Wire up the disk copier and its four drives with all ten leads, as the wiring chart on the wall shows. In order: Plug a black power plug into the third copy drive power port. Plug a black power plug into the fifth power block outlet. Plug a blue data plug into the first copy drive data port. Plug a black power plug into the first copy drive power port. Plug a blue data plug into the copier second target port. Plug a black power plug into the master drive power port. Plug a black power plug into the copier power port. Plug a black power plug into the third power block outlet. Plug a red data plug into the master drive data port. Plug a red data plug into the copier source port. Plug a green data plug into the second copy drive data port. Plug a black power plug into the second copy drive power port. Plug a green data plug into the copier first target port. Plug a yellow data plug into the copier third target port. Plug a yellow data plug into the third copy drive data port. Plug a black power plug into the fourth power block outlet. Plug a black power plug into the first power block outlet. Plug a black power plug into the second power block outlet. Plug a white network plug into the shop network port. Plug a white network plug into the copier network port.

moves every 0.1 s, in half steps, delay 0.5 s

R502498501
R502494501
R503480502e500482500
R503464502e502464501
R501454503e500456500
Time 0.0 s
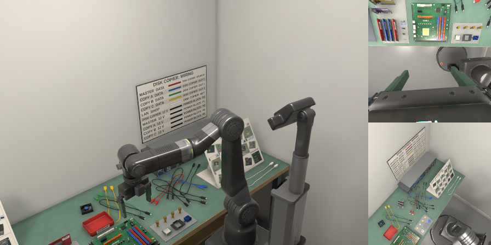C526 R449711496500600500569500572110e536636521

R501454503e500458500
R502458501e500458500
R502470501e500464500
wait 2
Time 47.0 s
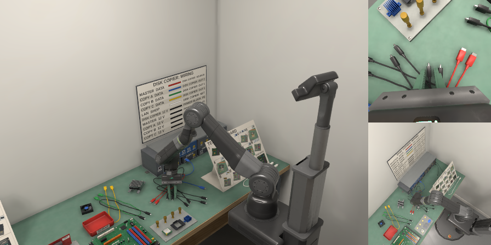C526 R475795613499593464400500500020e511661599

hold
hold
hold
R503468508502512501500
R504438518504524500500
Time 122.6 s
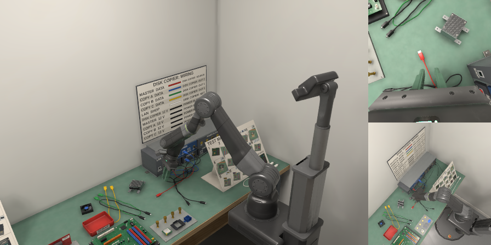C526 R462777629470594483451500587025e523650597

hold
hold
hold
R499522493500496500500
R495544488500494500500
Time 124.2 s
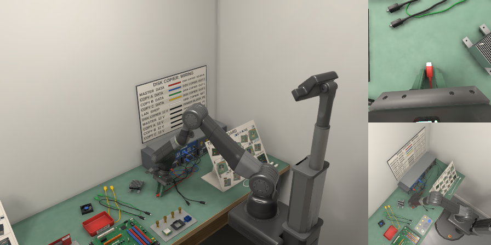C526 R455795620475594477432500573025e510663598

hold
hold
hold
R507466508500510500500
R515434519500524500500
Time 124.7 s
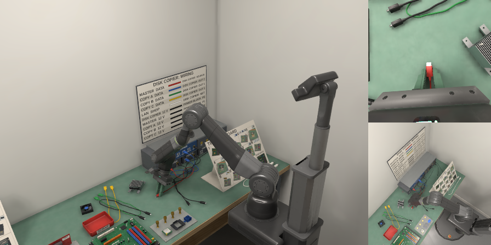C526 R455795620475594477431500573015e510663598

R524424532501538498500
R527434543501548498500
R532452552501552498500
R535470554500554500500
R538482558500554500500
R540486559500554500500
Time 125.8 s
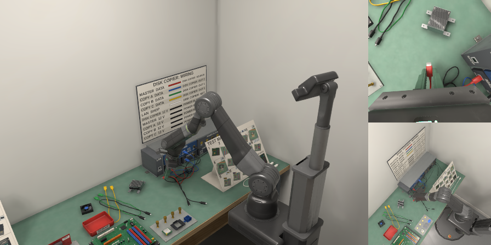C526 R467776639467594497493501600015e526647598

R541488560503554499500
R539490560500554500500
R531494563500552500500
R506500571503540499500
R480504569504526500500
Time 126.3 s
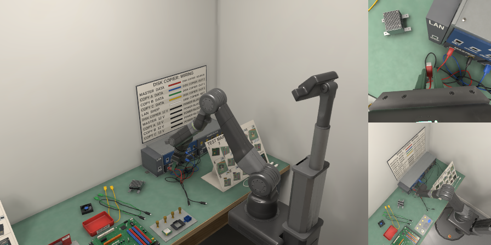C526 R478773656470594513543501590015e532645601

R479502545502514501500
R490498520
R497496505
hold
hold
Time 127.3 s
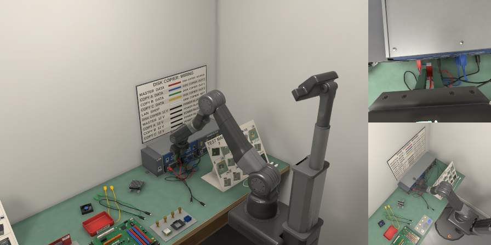C526 R480772677479594526577500564015e530651609

R501498498
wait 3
R498496504503500499500
R493496510
R490496511503500499500
R493498510
R490498511
R488498514
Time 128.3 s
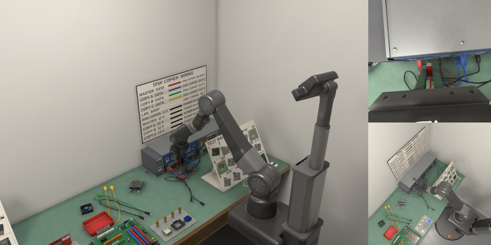C526 R480772678479594527577499564015e530651609

R486498515
R485498517
R488498514
R489498512
hold
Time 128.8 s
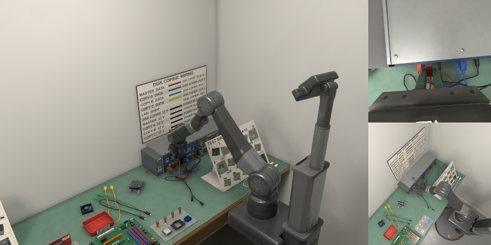C526 R478772680480594527577498564015e528653610

hold
R496500503
R503500495
R505498494
hold
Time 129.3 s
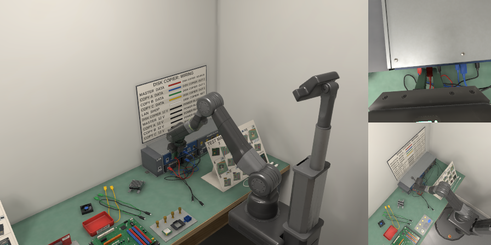C526 R477772681481595526577498564015e528654611

hold
R502498496500500500510
R501498498
hold
hold
hold
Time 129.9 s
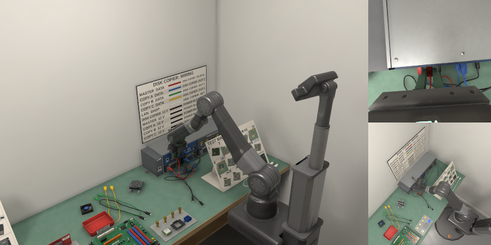C526 R477772681479594528577498564015e528653610

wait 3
R516476481
R529456461
R518464439500496500500
R489488429502494501500
R445500436503490504500
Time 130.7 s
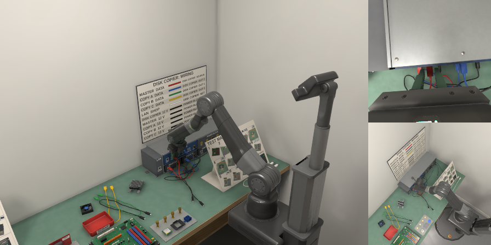C526 R477772681479594528577498564025e528653610

R414502449503486504500
R401502456503486504500
R399500455503486504500
R400498453503486504500
R401498456502486505500
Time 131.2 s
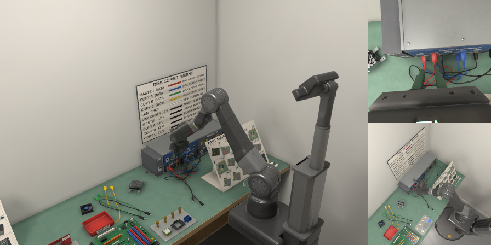C526 R477766667477593528574498567025e531646600

R401500456502486505500
R401500456504486506500
R401500456504486506500
R401498456502486505500
R401498456502486505500
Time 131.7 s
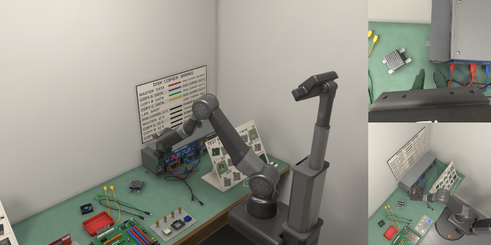C526 R447766654470592527564498577025e518652594

R401500456502488505500
R402500454502488505500
R401500456502486505500
R401502456502486505500
R405510458502486505500
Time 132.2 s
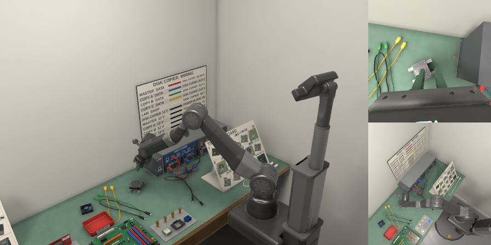C526 R418767642463590525553499585025e506663588

R413526460502486505500
R422544464502488505500
R438558472502490505500
R455562479502490505500
R475542487
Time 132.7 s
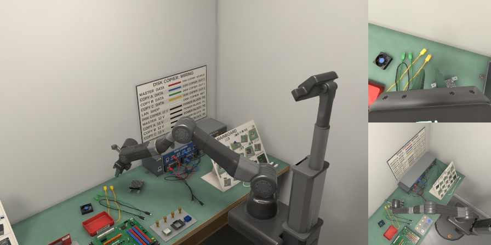C526 R393768632458588522544499590025e493680583

R491518495
R500502500
R502502501499500502500
hold
hold
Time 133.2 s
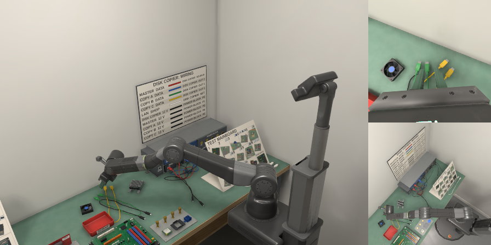C526 R375782624453586518534499594025e484701581

hold
hold
hold
R504496500
R506496501
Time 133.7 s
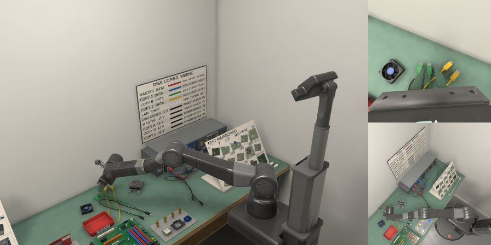C526 R374784624452586518534500594025e484702581

hold
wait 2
R497518501499504497500
R492540503498506495500
R492550503497506496500
R495540502498504499500
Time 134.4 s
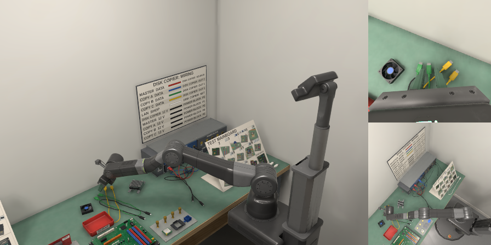C526 R374784624452586518534500594025e484702581

R500522500498502499500
R503508499
hold
R504498500500500500475
hold
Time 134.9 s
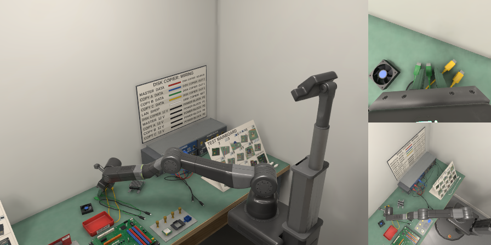C526 R372793625455587518538500592025e481714581

hold
hold
hold
hold
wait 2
R517466493500508500500
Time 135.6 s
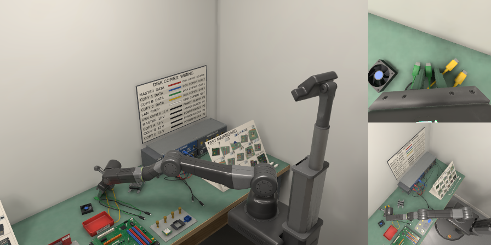C526 R372795625456588518538500592015e481716581

R537436485500516500500
R562420476500528500500
R581430470499538497500
R594440470498542495500
R604454473496546494500
R609468475496550495500
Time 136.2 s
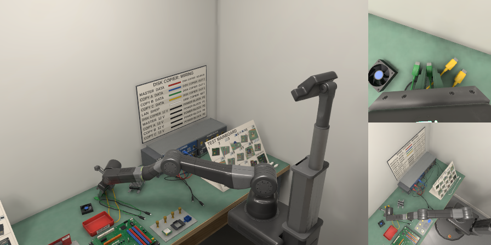C526 R374790624456588520542500591015e483705580

R615480478494552495500
R617486486492550494500
R618488493492548494500
R617488508494544495500
R616488524494538495500
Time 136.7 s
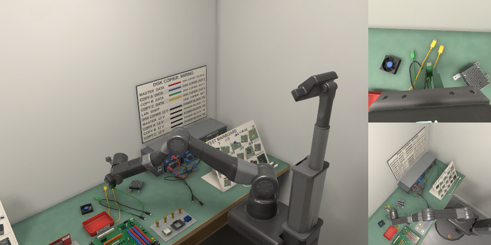C526 R398774616468589532572501569015e494674572

R610488541493530496500
R600488554495524497500
R596488563495518497500
R591488567496514500500
R590488569496514500500
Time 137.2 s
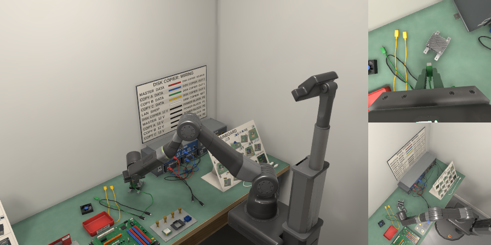C526 R432770615489593536596500529015e506658571

R590488566496514498500
R582490560496512498500
R567490550498510499500
R539494529
R513496509500502500500
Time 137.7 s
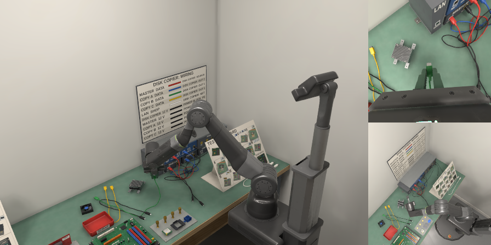C526 R456768630495594533599501513015e518648581

hold
hold
hold
hold
R501500498
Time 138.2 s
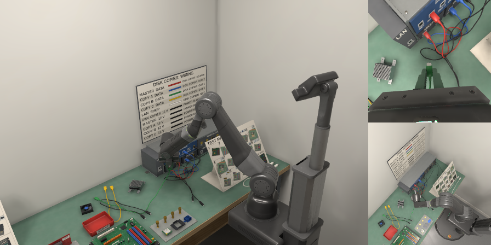C526 R472766642498595531600500505015e525644586

hold
hold
hold
hold
hold
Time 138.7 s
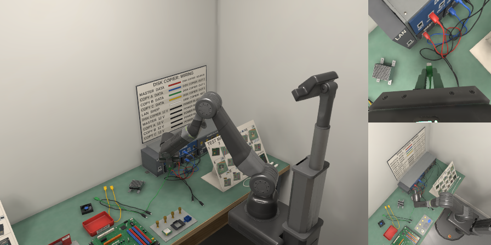C526 R472766642498595531600500504015e525644586

R522498527500496500500
R543498556500494500500
R559498573500492500500
R565496579500490500500
R566496581500490500500
R564498580500490500500
R564498580503488499500
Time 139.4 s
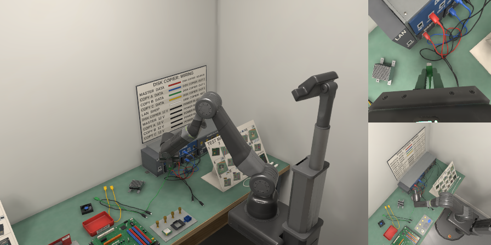C526 R476766648498595531600500507015e527644590

R564496580503488499500
R564496580500488500500
R563498579500488500500
R563500579503482499500
R563502579504476500500
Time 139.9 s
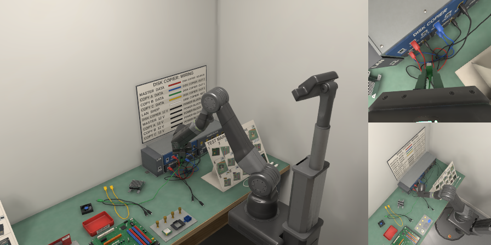C526 R492766668495595530599500516015e535643602

R563502579505470503500
R560504580505464503500
R560508580505458503500
R555516576507458504500
R540544561512470506500
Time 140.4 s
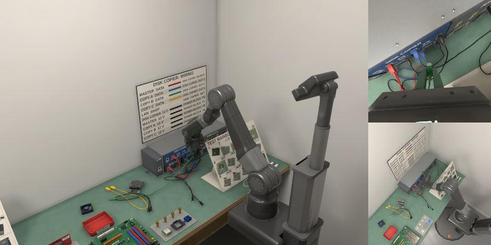C526 R509766690491595530595500530015e544646614

R521572542517484511500
R504582522520492515500
R497574510521498515500
R499548502514500507500
R500522500505500503500
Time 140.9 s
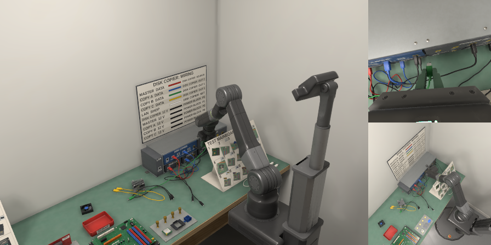C526 R525770712477593530579501561015e554653629

R498504499
R499502497
R499500497
hold
hold
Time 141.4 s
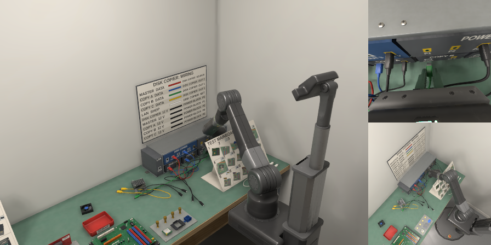C526 R527788717466585541576499565015e554662638

hold
hold
R499498497
R497498496
hold
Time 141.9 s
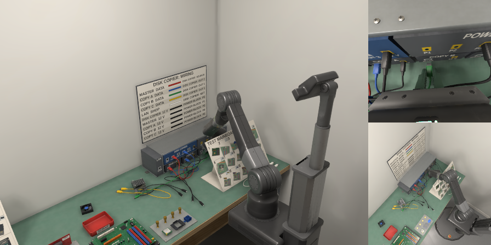C526 R526788717466584542576499565015e554662639

hold
hold
R497498501501500498500
R494496504502500496500
R492498507502500496500
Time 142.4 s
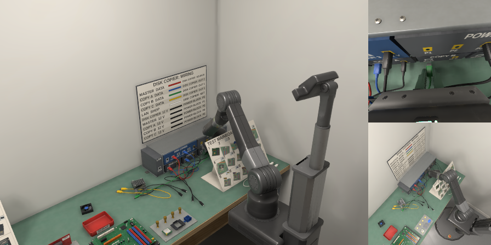C526 R526788717466584541576499565015e553662639

R491498509
R488498510
R486500513
R486500515
R481500519502500501500
R481500519
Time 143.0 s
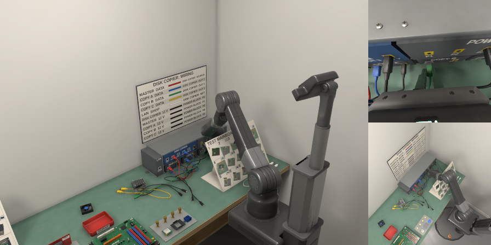C526 R524788719468585542576497565015e552663639

R480500521
hold
hold
R492500507
R502500496
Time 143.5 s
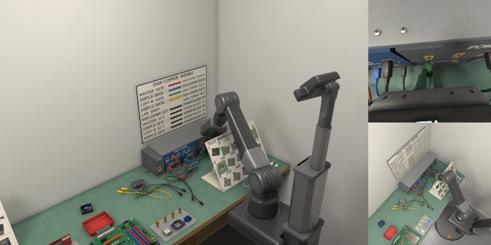C526 R524788719469586540577498564015e551664639

R506500492
R505500489
R505502491499500502500
R504504497495500504500
R498500504
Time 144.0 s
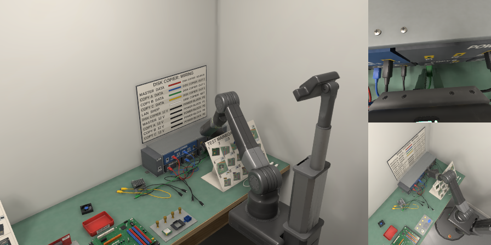C526 R524788719468585541576498564015e551663639

R494498508
R488498510
R484498519
R479498523504500502500
R477498527
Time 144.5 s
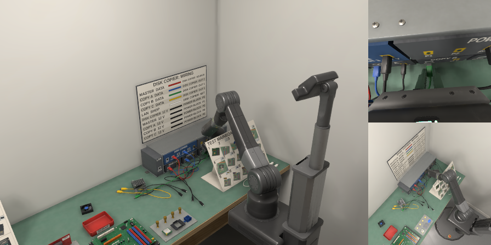C526 R525789719466585540576500564015e552664639

R476498528
hold
hold
R489498512
R502498496
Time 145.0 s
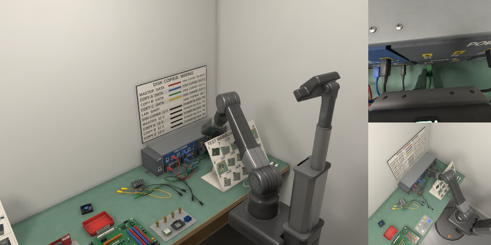C526 R525789719467587537576501565015e552665640

R506498492
R506498492
R505494494
R502492496
R497494501
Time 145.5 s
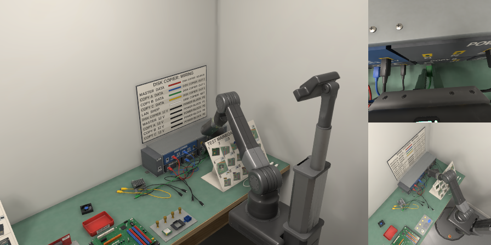C526 R524789718466585540576500565015e552664639

R493498505
R488500510
R486500513
R486500515
R485500517
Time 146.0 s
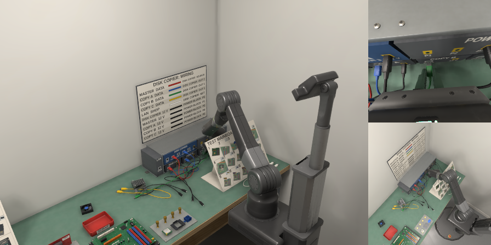C526 R525788718466585541576500564015e553663639

hold
R490500511
hold
hold
R496500503
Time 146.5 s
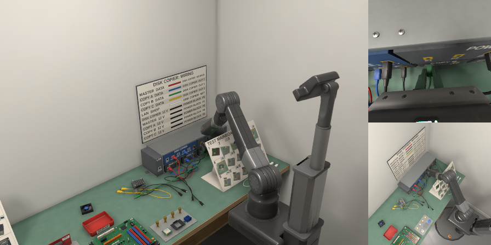C526 R523788720466585540576500564015e552665640

R503500495
R505500494
hold
R503500495
hold
R503500495500500500510
